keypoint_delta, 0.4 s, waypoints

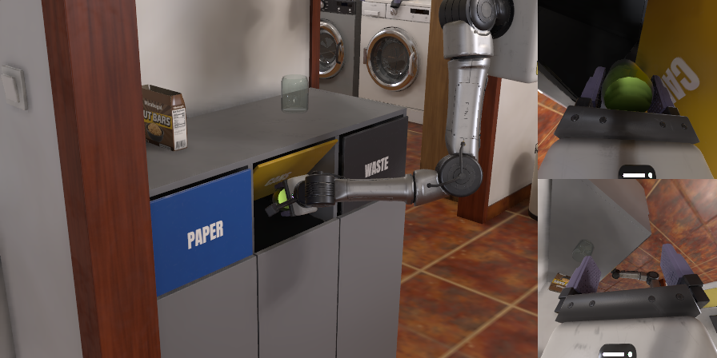R 328 245 2189, -7 99 -8, 100 8 4, 94. L 39 707 1745, -46 43 78, -22 -90 37, 62. Base. Camera 1444, 0 35 94, 100 1 0

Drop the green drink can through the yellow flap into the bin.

R500500500 L486510522500501499498493503 B500500500
